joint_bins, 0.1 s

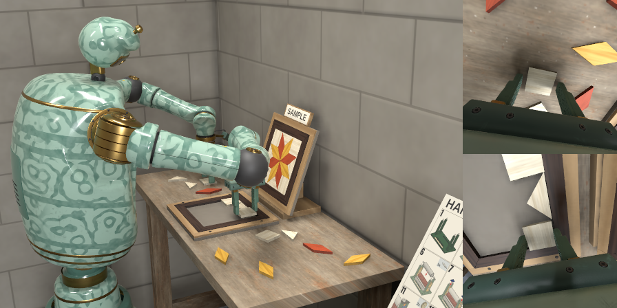R joints 83 21 -87 96 108 -107 18, 476 -60 837, 0 0 -100, 100 0 0, 48. L joints 95 55 -106 101 -121 84 22, 493 302 822, 1 0 -100, -1 -100 0, 62. Torso joints 273. Base. Camera -174 -1552 1512, 36 88 -30, 92 -39 -3

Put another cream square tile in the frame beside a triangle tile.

127 128 128 127 127 129 127 89 127 127 128 127 128 127 128 145 128 128 128 128
